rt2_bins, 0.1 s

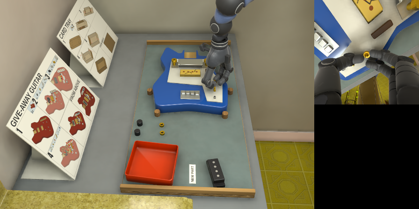R 679 -295 60, -1 0 -100, -43 -90 0, 7, tips 0 -17 159, 15 16 161, -15 8 158. Base. Camera 490 762 911, 29 -68 -67, -93 -35 -5

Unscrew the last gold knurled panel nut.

0 129 129 128 128 128 99 229 128 127 128 128 129 128 128 129 128 128 128 128
